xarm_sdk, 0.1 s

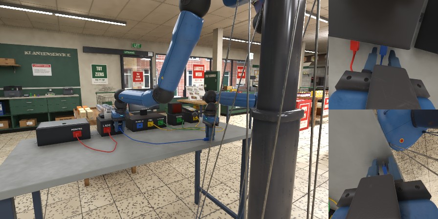R 241 -30 19, 0 0 -100, -96 28 0, 28. L 601 379 45, 34 0 -94, 0 -100 0, 32. Base. Camera -466 649 320, 87 -48 -15, -48 -87 -1
right.set_servo_cartesian([241.3, -30.3, 18.9, 179.8, -0.1, -106.0])
right.set_gripper_position(252)
left.set_servo_cartesian([600.5, 378.8, 44.6, 180.0, -19.9, 0.2])
left.set_gripper_position(288)
base.move(0.0, 0.0, 0.0)

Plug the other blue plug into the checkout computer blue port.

right.set_servo_cartesian([241.6, -30.2, 18.6, 179.8, -0.1, -106.0])
right.set_gripper_position(0)
left.set_servo_cartesian([600.6, 378.9, 44.5, 180.0, -19.9, 0.2])
base.move(0.1, 0.0, 0.0)
